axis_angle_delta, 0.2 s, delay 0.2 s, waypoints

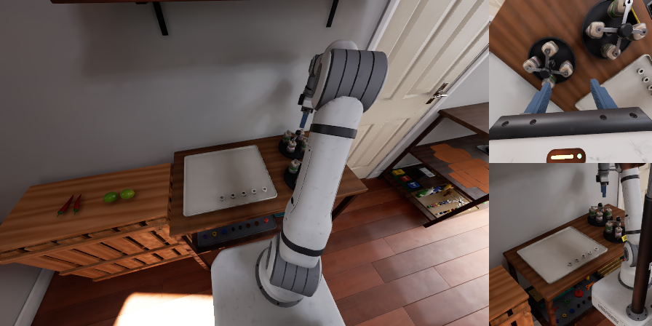R 569 -271 1100, 0 0 -100, -81 59 0, 65. Base. Camera 1 133 1527, 65 -14 -74, -22 -98 0

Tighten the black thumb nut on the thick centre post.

done
